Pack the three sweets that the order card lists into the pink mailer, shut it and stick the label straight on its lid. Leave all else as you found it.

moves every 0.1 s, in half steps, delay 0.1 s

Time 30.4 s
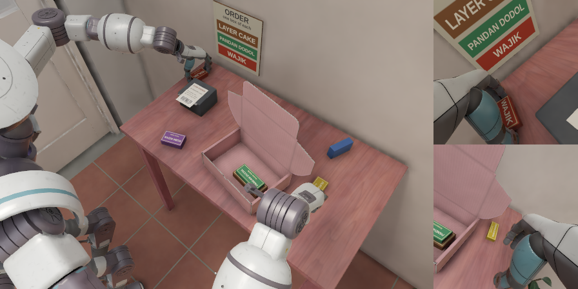C555 R543707333500600500579500561069t521513653i530603655m506602655e466699229 L466738518500600500421500439077t522492653i530395655m506394654e330670517

Li500505500m500505500
Lt500501500i500501500m500505500
Lt499500500m499500500
Lt500495500i500503500m500500499
Lt500489500i500506500m500501500
Lt501487500i500507500m501503500
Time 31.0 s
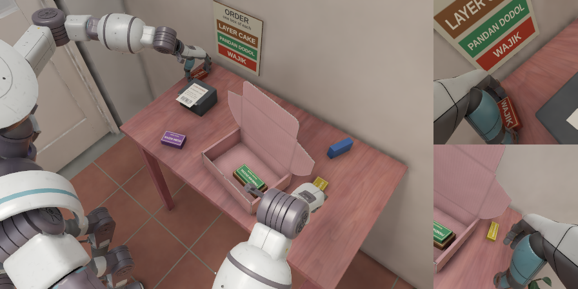C555 R543707333500600500579500561069t521513653i530603655m506602655e466699229 L466738518500600500421500439071t521490653i530398655m505398654e330670517

Lm500504500
Lt501489499i500509499m500505499
hold
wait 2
L500470500
L500436500
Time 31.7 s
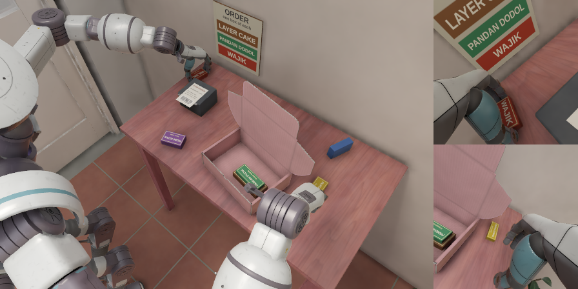C555 R543707333500600500579500561069t521513653i530603655m506602655e466699229 L466737518500600500421500439068t522488653i530400654m506399654e330670517

L500408496
L501400487e507460502
L507404467
L509414450
L509434445
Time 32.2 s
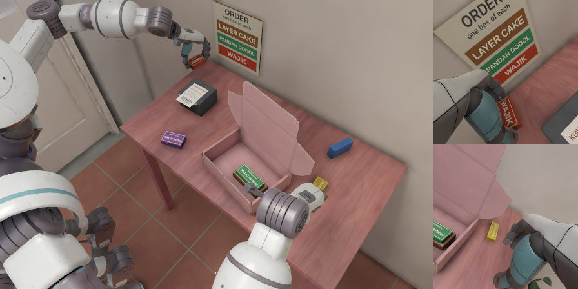C555 R543707333500600500579500561069t521513653i530603655m506602655e466699229 L466714513501600500421500439068t522488653i530400654m506399654e330663517

L506454455
L505476474
hold
hold
hold
